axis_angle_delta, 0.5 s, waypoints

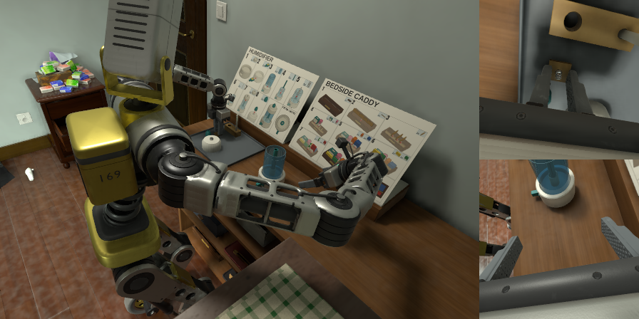R 507 -165 147, -12 72 -69, 99 16 0, 110. L 443 386 24, 0 0 -100, 14 -99 0, 21. Base. Camera -99 -660 759, 43 67 -60, 87 -50 6

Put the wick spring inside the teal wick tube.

right position: 0.0 0.0 0.0
left position: 0.0 -0.3 2.0; rotation: -0.98 0.07 0.16 0.2; gripper: 0.7
base: 0.0 0.0 0.0
